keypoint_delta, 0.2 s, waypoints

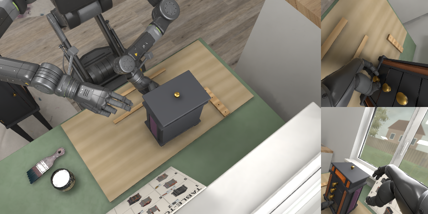R -117 798 389, 61 79 2, 71 -53 -46, 60, tips 15 9 125, 24 84 125, 7 84 126, -10 40 66, -22 39 59. L 21 1037 504, 51 21 -83, -40 -80 -45, 17, tips 15 -30 124, 24 -62 125, 6 -62 125, -10 -43 56, -22 -41 51. Base. Camera 1887, 1 90 43, 100 -1 0

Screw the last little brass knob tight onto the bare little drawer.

R500500500496503502502498498t500500500i500500500m500500500r500500500l500500500 L509506507493480495467502479t500500500i500500500m500499500r500501501l500500501 B500500500
